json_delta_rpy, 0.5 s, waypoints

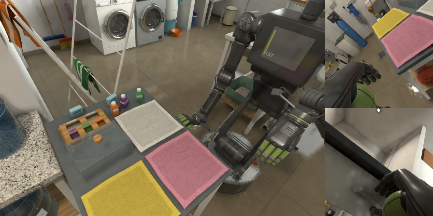R 525 -149 763, 97 1 -26, 26 0 97, 32, tips 15 24 124, 21 70 125, 4 70 125, -12 71 122, -28 73 109. L 451 205 965, 0 1 -100, -100 -1 0, 64, tips 15 -8 124, 21 -86 125, 4 -86 125, -12 -87 122, -27 -89 109. Base. Camera 982 231 1495, -48 -53 -70, -78 62 6

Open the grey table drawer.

{"right": {"position": {"x": 0.0, "y": 0.0, "z": -0.3}, "grip": 0.24, "thumb": {"thumb_x": 0.0, "thumb_y": 4.0, "thumb_z": 0.0}, "index": {"index_x": 0.0, "index_y": -5.6, "index_z": 0.0}, "middle": {"middle_x": 0.0, "middle_y": -5.7, "middle_z": 0.0}, "ring": {"ring_x": 0.0, "ring_y": -7.6, "ring_z": 0.0}, "little": {"little_x": -0.1, "little_y": -7.2, "little_z": 0.0}}, "left": {"position": {"x": -0.1, "y": -0.4, "z": 0.1}, "rotation": {"roll": -0.5, "pitch": 0.2, "yaw": -0.5}, "thumb": {"thumb_x": 0.5, "thumb_y": 0.3, "thumb_z": 0.2}, "index": {"index_x": -0.1, "index_y": 0.3, "index_z": -0.1}, "middle": {"middle_x": 0.0, "middle_y": 0.2, "middle_z": 0.0}, "ring": {"ring_x": 0.0, "ring_y": 0.8, "ring_z": 0.0}, "little": {"little_x": -0.2, "little_y": -0.7, "little_z": 0.2}}, "base": {"forward": 0.1, "left": -0.4, "turn_left": 0.0}}
